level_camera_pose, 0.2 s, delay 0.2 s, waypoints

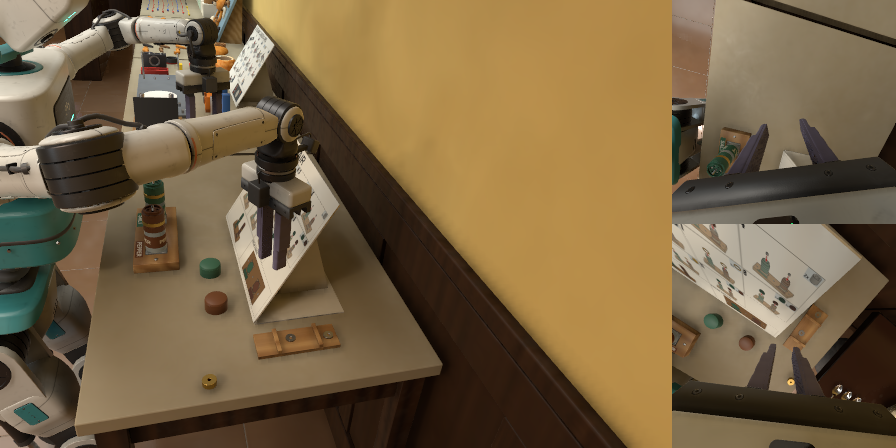R -58 517 734, 0 100 2, 70 1 -71, 30. L -300 510 1272, 0 100 0, 76 0 65, 58. Base. Camera 693, 6 51 86, 99 -11 0
R485629434500600502570501429030 L425628568500600500576500565058 B500500500

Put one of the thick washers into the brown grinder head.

R496655426500600500553500415030
